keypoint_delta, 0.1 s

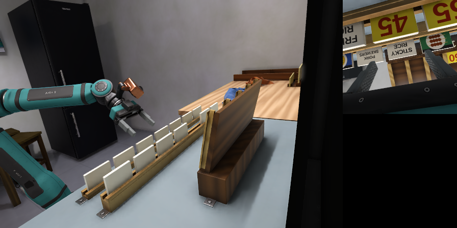R -138 256 694, 67 58 -47, 57 0 82, 95. Camera 373, -3 30 95, 99 11 0

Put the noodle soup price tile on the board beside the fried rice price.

R499503500499501501499502501
